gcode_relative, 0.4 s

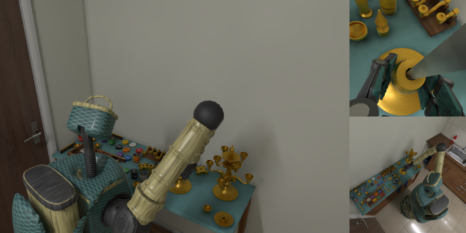R 605 -30 74, 29 47 -83, 84 -54 -1, 47. Camera -463 -869 1174, 68 57 -46, 66 -75 4

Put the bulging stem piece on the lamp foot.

G91 G1 X-17.8 Y2.7 Z0.0 A0.0 B0.0 C0.0 S37.9
